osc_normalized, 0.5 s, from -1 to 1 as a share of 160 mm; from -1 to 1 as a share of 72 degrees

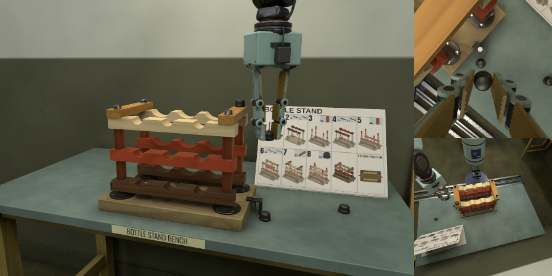R 727 -365 248, 1 0 -100, 58 -82 1, 31. Base. Camera -90 -447 412, 93 28 -23, 29 -96 0

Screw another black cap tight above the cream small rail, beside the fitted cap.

[-0.068, 0.124, 0.281, 0.001, 0.001, 0.285, 0.76, 0.000, 0.000, 0.000]
